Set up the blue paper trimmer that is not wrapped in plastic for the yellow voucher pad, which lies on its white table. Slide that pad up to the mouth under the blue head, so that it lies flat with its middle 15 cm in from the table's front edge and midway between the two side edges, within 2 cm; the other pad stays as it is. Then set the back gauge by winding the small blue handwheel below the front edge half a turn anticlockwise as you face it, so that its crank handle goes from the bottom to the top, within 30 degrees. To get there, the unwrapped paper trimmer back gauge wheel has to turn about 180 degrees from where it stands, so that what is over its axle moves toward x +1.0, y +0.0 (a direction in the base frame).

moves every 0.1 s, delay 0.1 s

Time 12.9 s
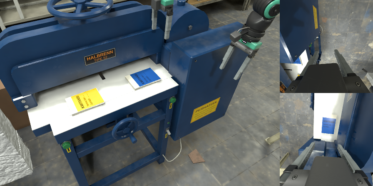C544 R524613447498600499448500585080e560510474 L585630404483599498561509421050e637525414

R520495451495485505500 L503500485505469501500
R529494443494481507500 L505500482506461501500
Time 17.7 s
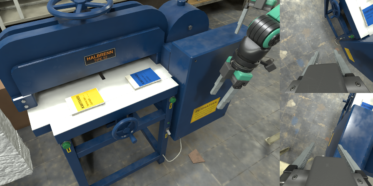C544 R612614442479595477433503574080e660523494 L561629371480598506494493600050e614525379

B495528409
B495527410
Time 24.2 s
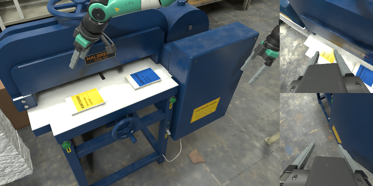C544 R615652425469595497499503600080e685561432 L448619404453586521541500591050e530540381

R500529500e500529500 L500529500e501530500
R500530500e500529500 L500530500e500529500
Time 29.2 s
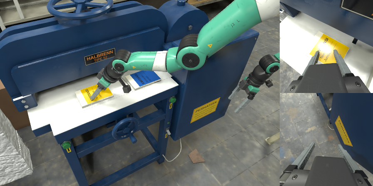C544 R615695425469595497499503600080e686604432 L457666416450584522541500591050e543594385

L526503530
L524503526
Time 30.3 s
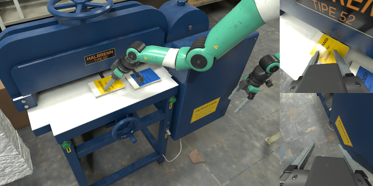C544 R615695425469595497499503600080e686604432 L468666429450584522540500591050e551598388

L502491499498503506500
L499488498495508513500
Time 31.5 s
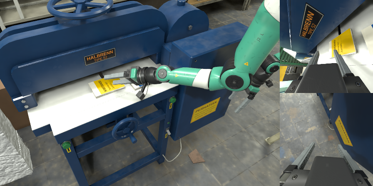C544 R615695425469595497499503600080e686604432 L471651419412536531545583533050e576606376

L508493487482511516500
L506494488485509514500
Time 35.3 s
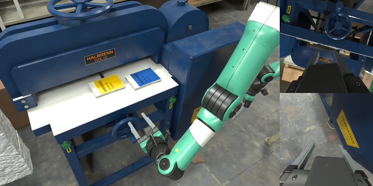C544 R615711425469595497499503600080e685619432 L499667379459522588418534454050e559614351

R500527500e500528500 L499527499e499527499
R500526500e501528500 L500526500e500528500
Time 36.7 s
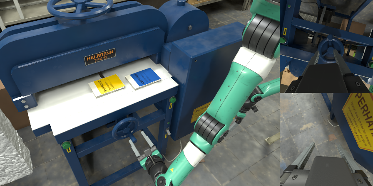C544 R615740425469595497499503600080e685648432 L499697379459522588418534453050e559644351

R500526500e501527500 L500526500e500527500
R500525500e501527500 L500525500e501528501
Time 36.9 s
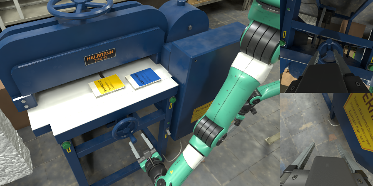C544 R615744425469595497499503600080e685652432 L499701379459522588418534453050e559648351

R500521500e504526500 L500521500e506531505
R500515500e504521500 L500515500e506525505
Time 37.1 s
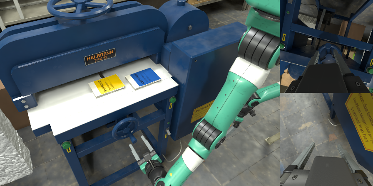C544 R615748425469595497499503600080e685657432 L499705379459522588418534453050e560652351

Le505516504
hold
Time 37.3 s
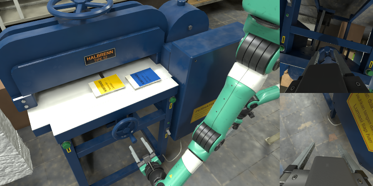C544 R615751425469595497499503600080e686659432 L499707379459522588418534453050e561656352

hold
hold
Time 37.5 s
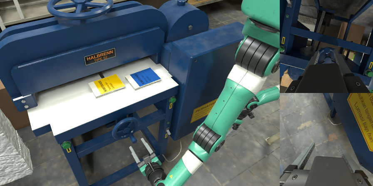C544 R615751425469595497499503600080e686660432 L499708379459522588418534453050e561656353

hold
L500501501
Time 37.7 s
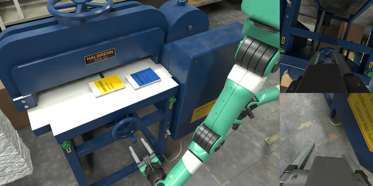C544 R615751425469595497499503600080e686660432 L499708379459522588418534453050e561656353

L497502506
L494504511500501500494
L490506520
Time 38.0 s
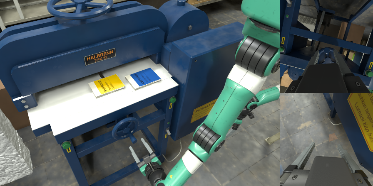C544 R615751425469595497499503600080e686660432 L499708380459522588418534453050e561656353

L488507524500501500493
L488506525500500501493
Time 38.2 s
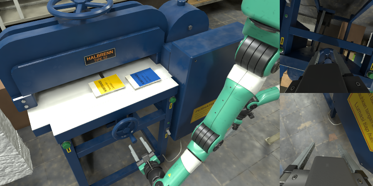C544 R615751425469595497499503600080e686660432 L497709383460522589418534454043e559656353

L490506521
L494504513500500500497
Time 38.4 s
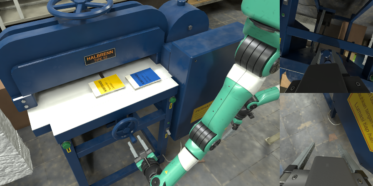C544 R615751425469595497499503600080e686660432 L496710386460522589418534454037e558656354

L497502506500500500500
hold
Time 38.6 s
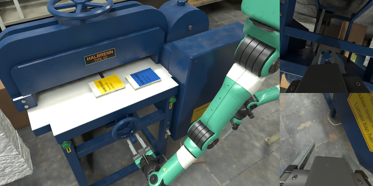C544 R615751425469595497499503600080e686660432 L494711389460522589418534454034e557655355

L500500500500500500493
hold
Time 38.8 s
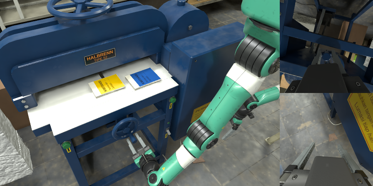C544 R615751425469595497499503600080e686660432 L494711389460522589418534454034e556655355

L500500500500500500493
L500500500
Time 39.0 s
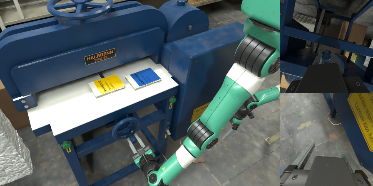C544 R615751425469595497499503600080e686660432 L494711390460522589418534454025e556655355

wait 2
L500500500500500500493
L500500500500500500504
hold
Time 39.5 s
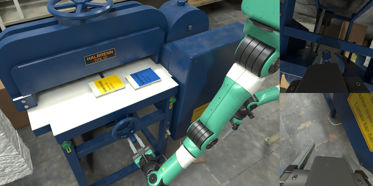C544 R615751425469595497499503600080e686660432 L494711390460522589418534454025e556655355

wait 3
L502499501503500495500
L505497503506500489500
L509495505511500481500
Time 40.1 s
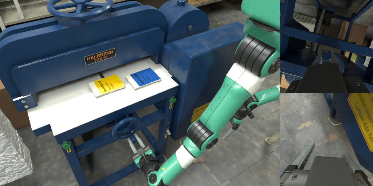C544 R615751425469595497499503600080e686660432 L494710390460522589418536455025e556655355

L512492507515500473500
L514488508519500465500
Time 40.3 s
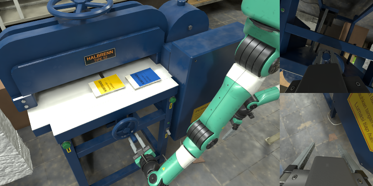C544 R615751425469595497499503600080e686660432 L496710390462520590423547457025e556655355

L515483509523500458500
L514479508525500454500
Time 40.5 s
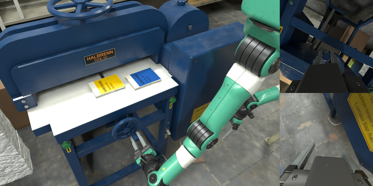C544 R615751425469595497499503600080e686660432 L498708392466518592433564463025e556655355

L512476507527500452500
L509473505527500451500
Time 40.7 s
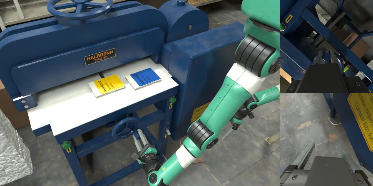C544 R616751425469595497499503600080e686660432 L501705393470513594452583473025e556655355

L506471503528500450500
L502470501528500450500
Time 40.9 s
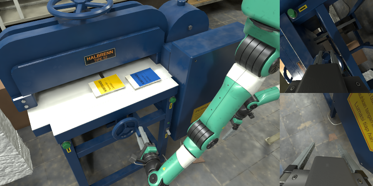C544 R616751425469595497499503600080e686660432 L502701394472507596476596486025e557655355

L498470499528500450500
L494471496527500451500
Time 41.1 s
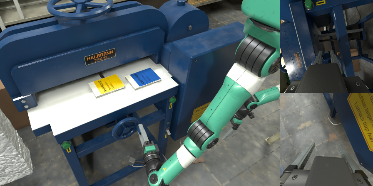C544 R616751425469595497499503600080e686660432 L503696395473500596503600501025e557655355

L490471494528500451500
L485473492528500451500
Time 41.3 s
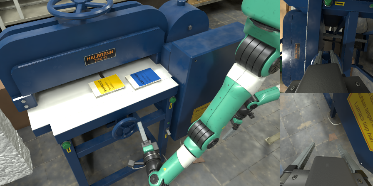C544 R616751425469595497499503600080e686660432 L503693394472494596523597512025e557656355

L482475490528500451500
L478479488527499451500
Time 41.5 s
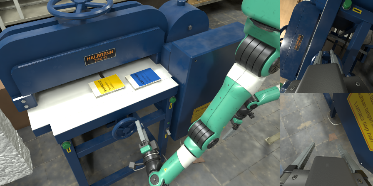C544 R616751425469595497499503600080e686660432 L501688393469486594553580529025e557655355

L475482486527499451500
L473487485527499451500
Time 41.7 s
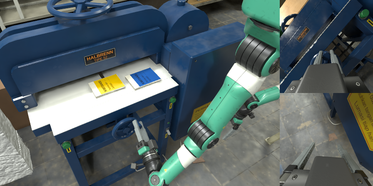C544 R616751425469595497499503600080e686660432 L498684392465481592571558539025e557656355

L472491484526499452500
L473496485524499456500
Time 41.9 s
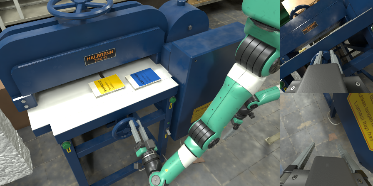C544 R616751425469595497499503600080e686660432 L496682390461478589581538545025e557656356

L477500488521500462500
L483502491516500470500
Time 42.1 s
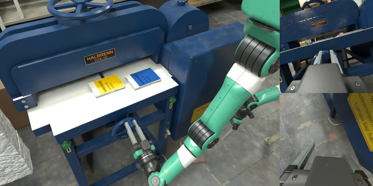C544 R615751425469595497499503600080e685660432 L490681387454477586587504548025e557656355

L488503494512500478500
L493503496507499487500
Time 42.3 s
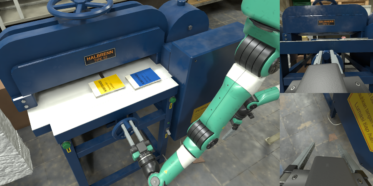C544 R615751425469595497499503600080e686660432 L488681386451476584587489548025e556655355

hold
L499502500501499498500
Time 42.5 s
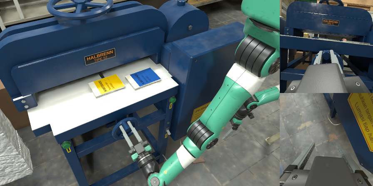C544 R615751425469595497499503600080e686660432 L487681385449477583585477547025e556655355

hold
hold
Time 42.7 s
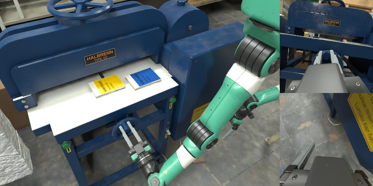C544 R615751425469595497499503600080e686660432 L486681385448477582585476547025e556655355

L500502500499499500525
hold
hold
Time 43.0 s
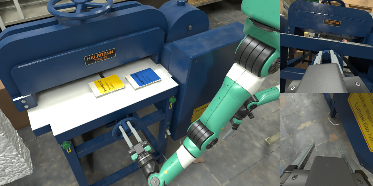C544 R615751425469595497499503600080e686660432 L486682385448477582585476547035e557655355

hold
L499500500500500500500
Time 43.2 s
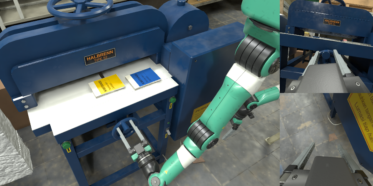C544 R615751425469595497499503600080e686660432 L487682385448477582585476547050e557656355

hold
L500500499
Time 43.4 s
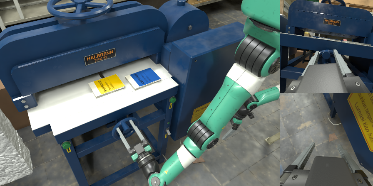C544 R615751425469595497499503600080e686660432 L486682385448477582585476547050e557655355

L505502493
L511503485
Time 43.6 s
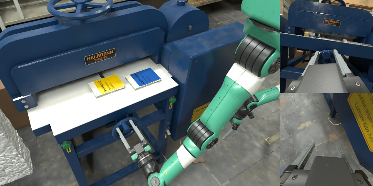C544 R615751425469595497499503600080e686660432 L487682385448477582585476547050e556655355

L519502476
L525499470
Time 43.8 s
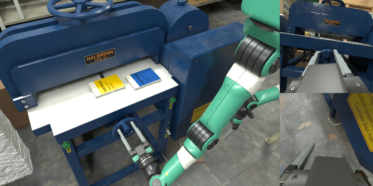C544 R615751425469595497499503600080e686660432 L489682382448477582585476547050e557655353

L529492471
L529486475
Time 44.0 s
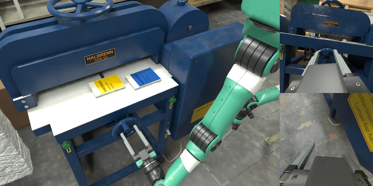C544 R615751425469595497499503600080e686660432 L492682378448477582585476547050e558655352

L525482484
L519483491
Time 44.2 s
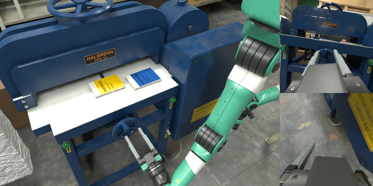C544 R615751425469595497499503600080e686660432 L498679373448478582585476548050e565658354

L511488497
L505493499
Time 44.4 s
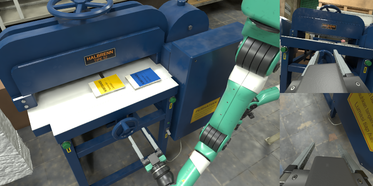C544 R615751425469595497499503600080e686660432 L500677372448478582585476547050e568659356

hold
hold
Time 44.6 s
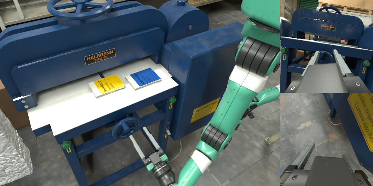C544 R615751425469595497499503600080e686660432 L500676372448477582585476547050e569659356

hold
hold
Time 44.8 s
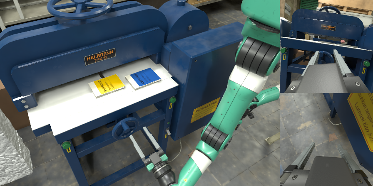C544 R615751425469595497499503600080e686660432 L500676372448477582585476547050e569659356

hold
hold
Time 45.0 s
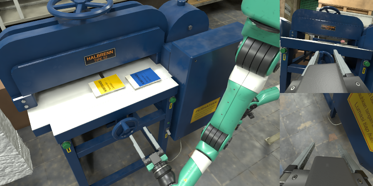C544 R615751425469595497499503600080e686660432 L500676372448477582585476547050e569659356

hold
hold
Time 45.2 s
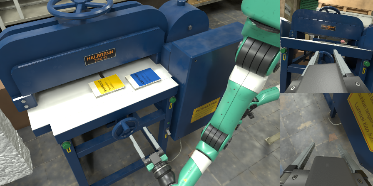C544 R615751425469595497499503600080e686660432 L500676372448477582585476547050e569659356

hold
hold
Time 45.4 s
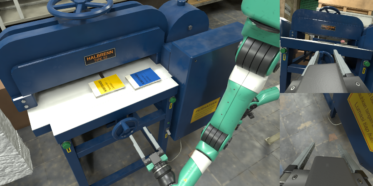C544 R615751425469595497499503600080e686660432 L500676372448477582585476547050e569659356

done
